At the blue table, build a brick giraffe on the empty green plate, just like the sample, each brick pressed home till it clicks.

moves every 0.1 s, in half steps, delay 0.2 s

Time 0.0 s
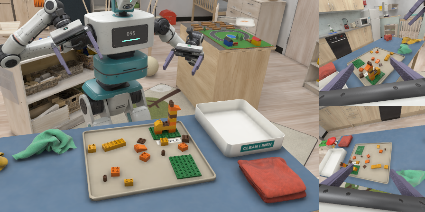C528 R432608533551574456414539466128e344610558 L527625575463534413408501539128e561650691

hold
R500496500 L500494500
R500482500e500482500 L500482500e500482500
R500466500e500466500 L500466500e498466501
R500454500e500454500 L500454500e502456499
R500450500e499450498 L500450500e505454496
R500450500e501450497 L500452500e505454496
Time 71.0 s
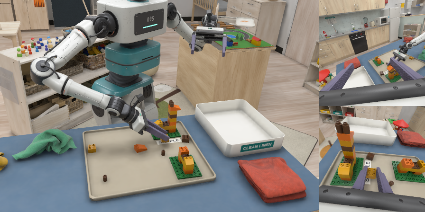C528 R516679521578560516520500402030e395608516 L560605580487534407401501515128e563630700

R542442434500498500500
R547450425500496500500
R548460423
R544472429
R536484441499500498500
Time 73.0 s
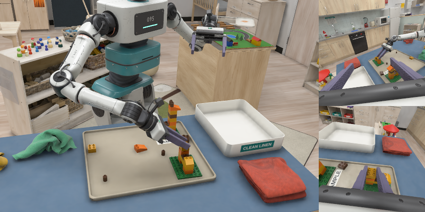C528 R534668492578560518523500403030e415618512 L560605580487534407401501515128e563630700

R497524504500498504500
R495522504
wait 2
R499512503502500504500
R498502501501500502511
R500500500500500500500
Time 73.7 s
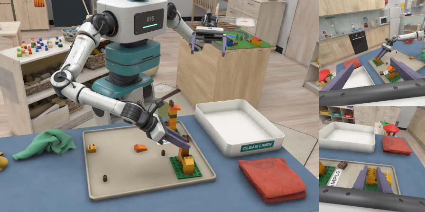C528 R534669492578560519523500403030e416618512 L560605580487534407401501515128e563630700

hold
hold
hold
hold
R499478503
R501460506500496500500
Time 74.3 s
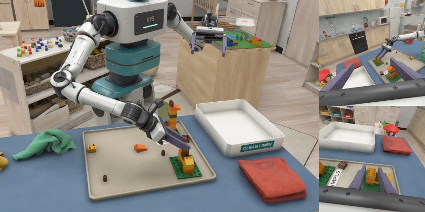C528 R534669492578560518523500403041e415618512 L560605580487534407401501515128e563630700

R504468518499484503500
R504488533499470503500
R505498540499464503500
R505500540499464503507
R505502540499464503500
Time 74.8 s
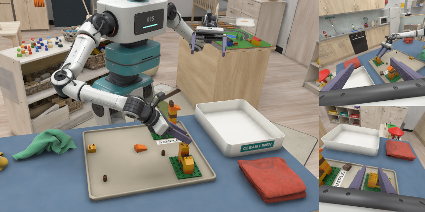C528 R535663496574561527535500406041e418616510 L560605580487534407401501515128e563630700

R503504540499464503500
R503504540499464503500
R503504539499464503500
R502504537497466504500
R504506536496466502500
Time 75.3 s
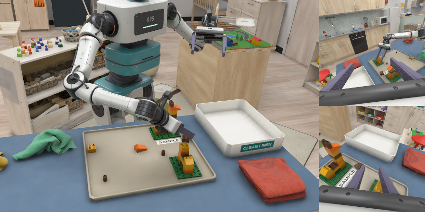C528 R536664507559563550564500424048e431618509 L560605580487534407401501515128e563630700

R504508536496464502500
R502508537499464503500
R502508537499464503500
R501510535496466502500
R501512535496466502500
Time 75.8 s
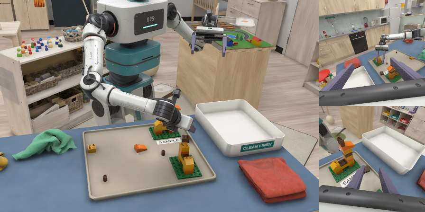C528 R537665517538565566586501450048e446617509 L560605580487534407401501515128e563630700

R501514535496464502500
R503516534496464500500
R502518532497466499500
R500524524498474501500
R500528515498484501500
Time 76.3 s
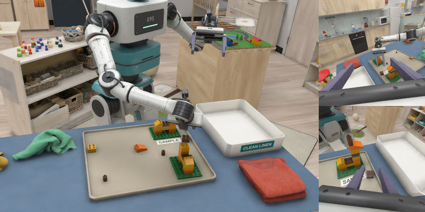C528 R537669527513568573598500482048e462615513 L560605580487534407401501515128e563630700

R501518506498492501500
hold
hold
hold
R500524500
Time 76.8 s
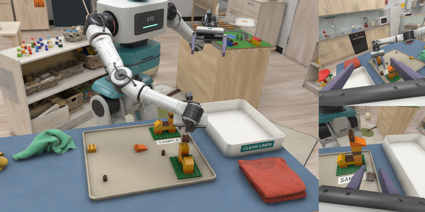C528 R537674531502568573600501496048e471614516 L560605580487534407401501515128e563630700

R500544500
R501544502
R501534502
R500526500
R499516498
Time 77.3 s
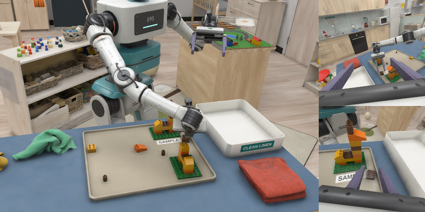C528 R537681531503568573600501496048e473615519 L560605580487534407401501515128e563630700

R501506497
hold
hold
R500500500500500500460
R500500500500500500460
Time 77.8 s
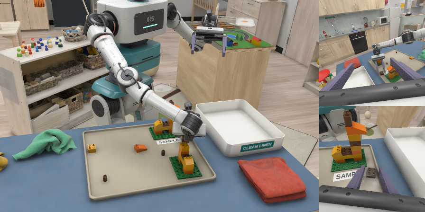C528 R537684530503568573600501496048e476616521 L560605580487534407401501515128e563630700

R500500500500500500460
R501500502500500500460
hold
hold
hold
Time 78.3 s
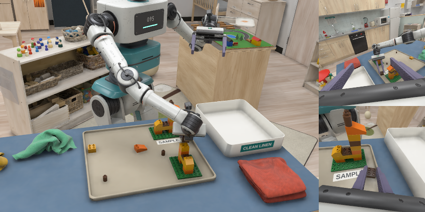C528 R538684531503568573600501496030e476616521 L560605580487534407401501515128e563630700

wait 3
R499478498
R500456496500504500500
R500444485500514500500
R498440477502524499500
R499444470502532499500
R498456468502536499500
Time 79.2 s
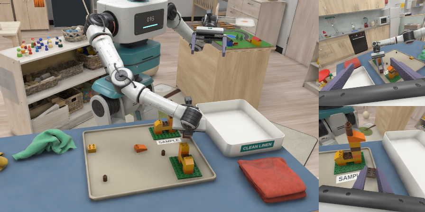C528 R538678530504569572600501493030e469615516 L560605580487534407401501515128e563630700

R497466466502536499500
R499470465502536499500
R499472465502534499500
R496476464500534500500
R498480463500536500500
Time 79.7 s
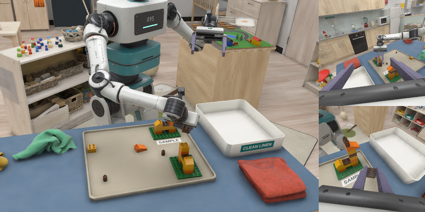C528 R537666521527569568593500462030e450615509 L560605580486534407401501515128e563630700

R498480463500536500500
R497482461502536499500
R497484461502534499500
R496486462500534500500
R496488462500536500500
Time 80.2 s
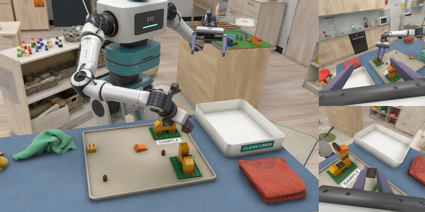C528 R536659510550568553572501431030e435614507 L560605580486534407401501515128e563630700

R496488462500536500500
R495490460500536500500
R496492458500536500500
R495494460500534500500
R495502469500528500500
